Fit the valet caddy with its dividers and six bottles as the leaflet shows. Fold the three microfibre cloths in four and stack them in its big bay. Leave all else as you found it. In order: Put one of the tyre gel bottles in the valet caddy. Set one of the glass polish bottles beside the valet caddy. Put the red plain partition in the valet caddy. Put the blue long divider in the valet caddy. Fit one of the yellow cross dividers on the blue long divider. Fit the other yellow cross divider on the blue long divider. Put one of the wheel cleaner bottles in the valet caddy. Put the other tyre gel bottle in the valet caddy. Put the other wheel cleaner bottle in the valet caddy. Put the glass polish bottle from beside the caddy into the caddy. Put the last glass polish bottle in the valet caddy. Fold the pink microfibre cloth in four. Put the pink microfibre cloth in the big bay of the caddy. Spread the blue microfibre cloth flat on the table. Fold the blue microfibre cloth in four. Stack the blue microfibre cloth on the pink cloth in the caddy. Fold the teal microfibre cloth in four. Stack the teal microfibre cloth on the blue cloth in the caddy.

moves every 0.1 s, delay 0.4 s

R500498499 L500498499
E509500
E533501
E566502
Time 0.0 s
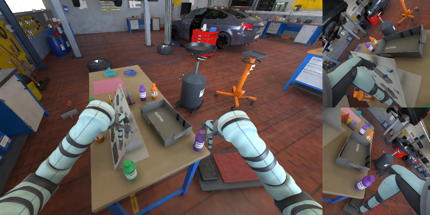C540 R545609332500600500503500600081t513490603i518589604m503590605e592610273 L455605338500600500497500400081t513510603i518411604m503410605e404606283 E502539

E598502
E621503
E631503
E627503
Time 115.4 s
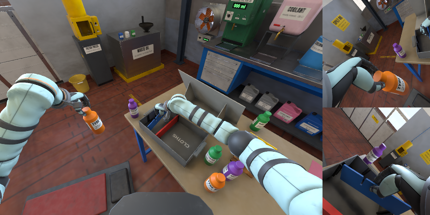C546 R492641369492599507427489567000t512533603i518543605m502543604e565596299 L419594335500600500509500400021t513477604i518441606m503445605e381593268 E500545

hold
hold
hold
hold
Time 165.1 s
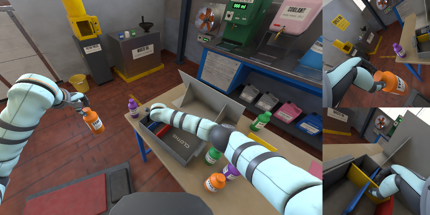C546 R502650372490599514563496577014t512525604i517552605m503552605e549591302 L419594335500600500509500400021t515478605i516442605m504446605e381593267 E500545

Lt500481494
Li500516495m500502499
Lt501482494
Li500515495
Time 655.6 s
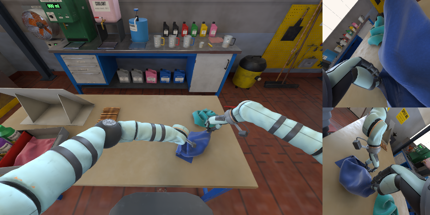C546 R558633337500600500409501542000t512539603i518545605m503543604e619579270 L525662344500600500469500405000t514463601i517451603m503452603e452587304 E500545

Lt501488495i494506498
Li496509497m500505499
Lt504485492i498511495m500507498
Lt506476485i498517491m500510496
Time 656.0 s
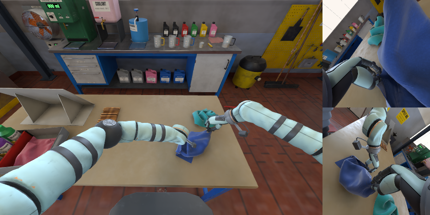C546 R558632338501600500409501542000t512539603i518545605m503543604e619579270 L525662344500600500469500405000t514460601i523455603m504452603e452587304 E500545

Lt506475484i498518490m501511495
Lt506474484
Li499519490
hold
L498501499
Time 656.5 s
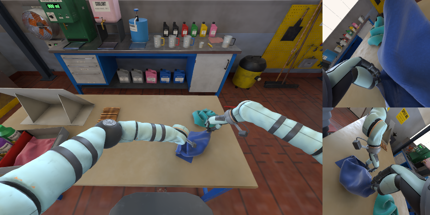C546 R558633338500600500409501542000t512539603i518545605m503543604e619579270 L525662345500600500469500405000t511460601i518454604m503452604e452587304 E500545

Lt507474483m501512495
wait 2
R499496500500503500500 L496495499i498520489
R499494501500505500500 L494488500500499500500
R500491501501506500500 L492482500500498499500
R500490500501508501500 L491477500500497500500
R499489500500509500500 L490475500500497500500
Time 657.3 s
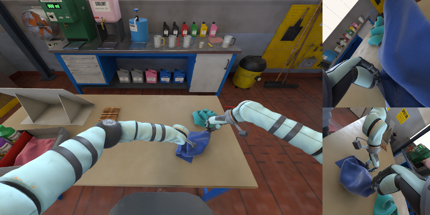C546 R558632338500600500409501542000t512539603i518545605m503543604e619579270 L525661344499600500469500405000t511460601i518454604m504452604e452587304 E500545

R499488501500510500500 L489474500499498500500
R498488502500510500500 L488474500499497500500e488484508
R496487501500509500500 L488475500500497500500t506473483
R494485501500509500500 L487476500500497500500
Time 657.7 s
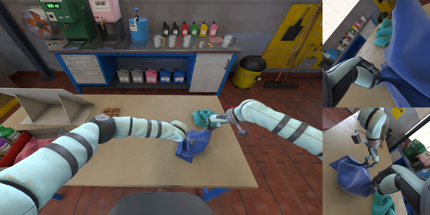C546 R558629338500600500414500552000t513539603i518545605m503543604e620577268 L522653344500600500472500404000t512460601i519455604m504452605e447584306 E500545

R492484502501510500500t505531480 L485476500500497500500
R491484502501510500500 L484477500500497500500m500513494
R490484501500509500500 L484478499500498500500
R490483501500509500500m501490494 L484478499500498500500
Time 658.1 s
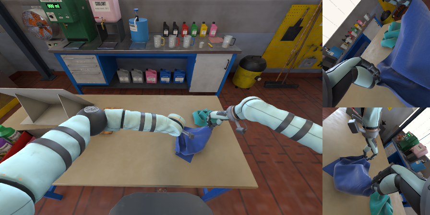C546 R558624339500600500423500564000t513539603i518546605m503543604e621574269 L517643345500600500476500403000t512460601i519454604m504452605e441578309 E500545

R491483502500509500500 L484478499500497500500
R491483502500509500500 L484477499500497500500e487484503
R490484502500510500500 L483477499500497501500
R490484503500510500500i497476487 L483478499499497501500
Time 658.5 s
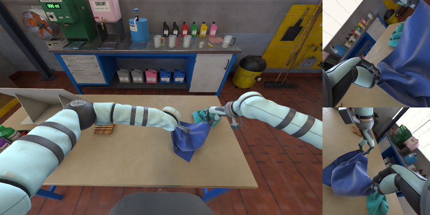C546 R554618341500600500433500574000t513539603i518546605m503543604e621572271 L510633345500600500480500402000t512460602i519454604m504452605e434572311 E500545

R490483503500509500500 L484478500499497500500
R489482504500509500500 L484477500500497500500
R489482504500509500500 L483478500500498500500
R490483504500509500500 L483478501500498500500
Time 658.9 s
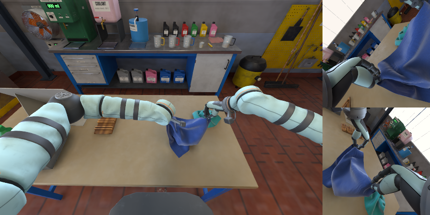C546 R550611342500600500445500584000t513539603i518546605m502542604e620569274 L503623345500600500485500401000t512460602i519454604m504452605e427566312 E500545

R490483505501509500500 L483478502500497500500t506473482
R489483506501509500500 L483478503500497501500
R489483506500509500500 L483478504500498501500
R489483506500508500500t505531479 L484478504500498500500
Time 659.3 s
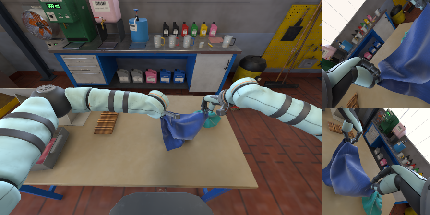C546 R546603344500600500459500591000t513539603i519546605m502542604e616566281 L496613346501600500489500401000t512460602i519454604m504452605e419558312 E500545

R489483506500508500500 L483479505500497500500
R489484507500508500500 L483479505500497500500
R488485507500508500500 L483479505500498500500
R488486508500508500500 L483479505500498500500
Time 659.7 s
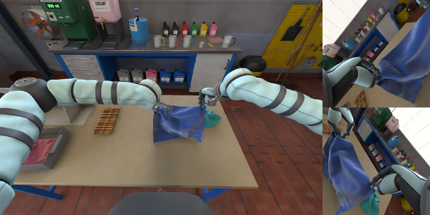C546 R542597347499600500470500595000t513539603i519546605m502542603e613564286 L489605347500600500492500400000t512460602i519454604m504452605e414553311 E500545

R487487509501507499500 L483479506500497500500
R486489510501506500500 L482481508
R486491510500506500500 L481484509500498501500
R486494511500505500500 L480488511
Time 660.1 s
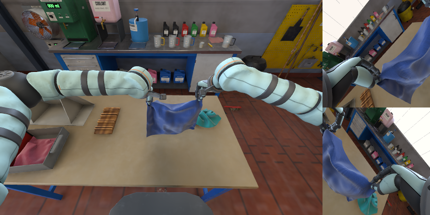C546 R537590351499600500482500598000t513539603i519546605m502542603e608560293 L482596350500600500496500400000t512460602i519454604m504452605e409547309 E500545

R485496512500504500500 L479491513500499500500
R485497512501504500500 L479494514
R486498511501503500500 L480497515
R487498510500503500500 L482498514
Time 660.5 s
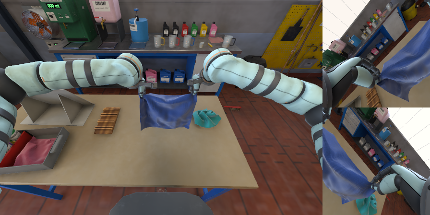C546 R530586357500600500493500600000t513539603i519546605m502542603e598557301 L473588355500600500499500400000t512460602i519454604m504452605e402542305 E500545

R489498509500503500500 L484498511
R492499506 L488499508
R494499504501501500500 L491499506
L496498503
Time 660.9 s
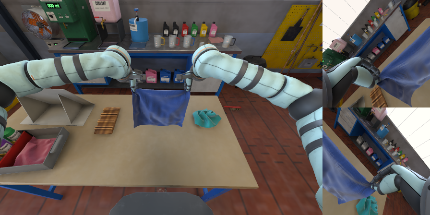C546 R524586362500600500498500600000t513539603i519546605m502542603e591556306 L464587362500600499500499400000t512460602i519454604m504452605e398543303 E500545

R500498499
R501498499
hold
hold
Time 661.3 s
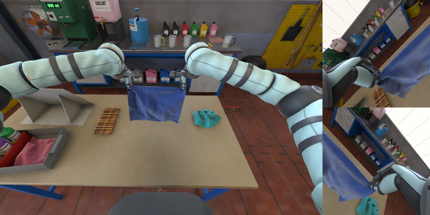C546 R521586365500600500500500600000t513539603i519546605m502542603e587556307 L460587365500600499500499400000t512460602i519454604m504452605e396544302 E500545

hold
hold
hold
hold
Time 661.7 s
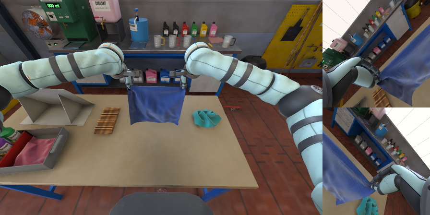C546 R521586365500600500500500600000t513539603i519546605m502542603e587556307 L460587365500600499500499400000t512460602i519454604m504452605e396544302 E500545

hold
hold
R501498498 L501498498
R502498498 L502498498
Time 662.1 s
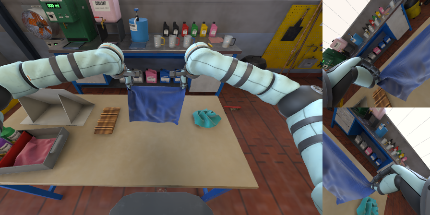C546 R521586365500600500500500600000t513539603i519546605m502542603e587556307 L460587365500600499500499400000t512460602i519454604m504452605e396544302 E500545

hold
hold
hold
hold
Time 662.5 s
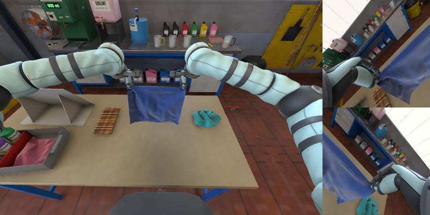C546 R522586365500600500500500600000t513539603i519546605m502542603e587556307 L460587365500600499500499400000t512460602i519454604m504452605e396544302 E500545

hold
hold
hold
hold
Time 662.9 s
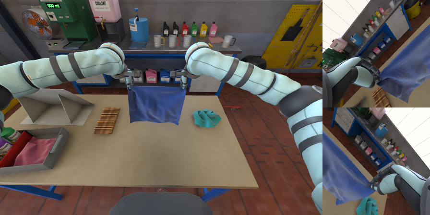C546 R522586365500600500500500600000t513539603i519546605m502542603e588556307 L461587365500600499500499400000t512460602i519454604m504452605e397544302 E500545

hold
hold
hold
hold
hold
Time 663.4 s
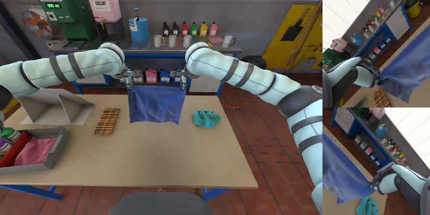C546 R522586365500600500500500600000t513539603i519546605m502542603e588556307 L461587365500600499500499400000t512460602i519454604m504452605e397544302 E500545

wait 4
R495503508 L495501508
R490507519 L490504518501499500500
R486510529 L485508528
R482512536500500500500 L481511535
R481513539 L481514538
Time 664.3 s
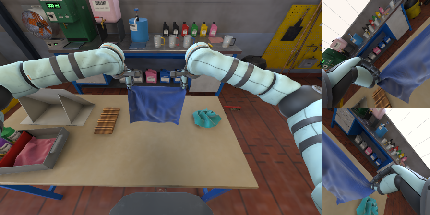C546 R522586365500600500500500600000t513539603i519546605m502542603e588556307 L460587366500600500500500400000t512460602i519454604m504452605e397544302 E500545

R483513537 L483513536
R488511527 L487511527
R492509513 L491509514
R495510486 L495510486
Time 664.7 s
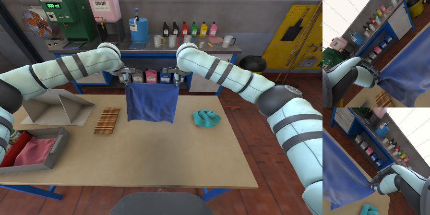C546 R515592379500600499500501600000t513539603i519546605m502542603e576559311 L453592379500600499501499400000t512460602i519454604m504452605e399548303 E500545

R498513460 L498513459
R500517448 L500517448
R500521447 L501521447e474504481
R501525450 L501525449
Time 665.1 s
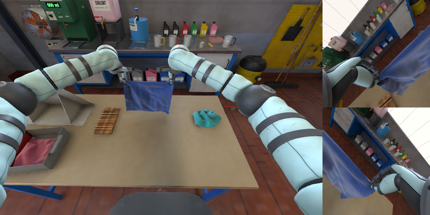C547 R509598388500600499500501600000t513539603i519546605m502542603e563560313 L448598388500600500500500400000t512460602i519454604m504452605e404553305 E500545

R501529453 L501529453
R501533457501500500500 L501533457501500500500
R500535459503500500500 L500535459503500500500
R500536460503500500500 L501536460504500500500
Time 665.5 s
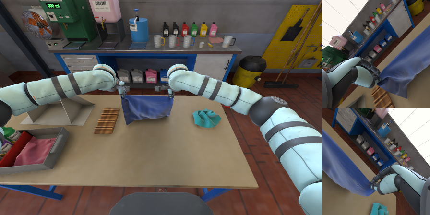C546 R509608365500600501500499600000t513539603i519546605m502542603e577570309 L448608365500600501501501400000t512460602i519454604m504452605e388556296 E500545

R501536461504500500500 L501537460504500500500
R501535462505500500500 L501535463505500500500
R500534465506500500500 L501534465506500500500
R500532468506500500500e500525484 L500532467506500500500e497526483
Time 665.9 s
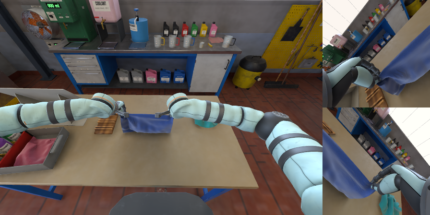C546 R509624347500600505500495600000t513539603i519546605m502541603e582581303 L448624347500600506500506400000t512460602i519454604m504452605e382565288 E500545

R501530469506500500500e500522484 L500530469506500500500e498524484
R501528471507500500500e499522483 L501527472506500500500
R500526473507500500500e498520483 L502525474507500500500
R500522475507500500500e497518484 L501523475507500500500
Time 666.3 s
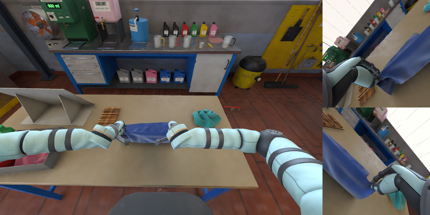C546 R509638334500599513500487599000t513539603i519546605m502541603e584591297 L448638334500599513500513401000t512460602i519454604m504452605e380574283 E500545

R501519478506501500500e497516485 L500520477507500500500
R501517480505500500500e497514486 L500516480506500500500
R500513481505500500500e498512488 L501513481505500500500
R501509483 L501509484
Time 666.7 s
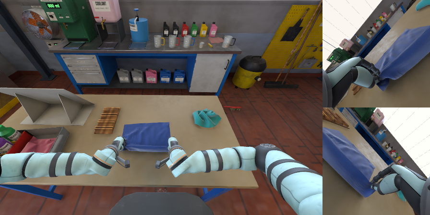C546 R509651321500597525500475597000t513539603i519546605m502541603e583603288 L448652321500597524500524403000t512460602i519454604m504452605e380588273 E500545

R501505487 L500505487
R500502493 L500502492
hold
R501499499
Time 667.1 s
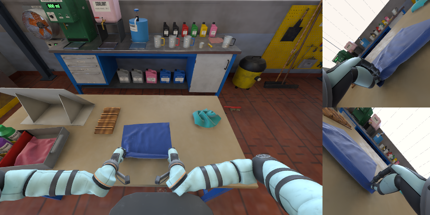C546 R509658313500595531500469595000t513539603i519546605m502541603e582608282 L448658313500595531500531405000t512460602i519454604m504452605e380594267 E500545

hold
hold
hold
hold
hold
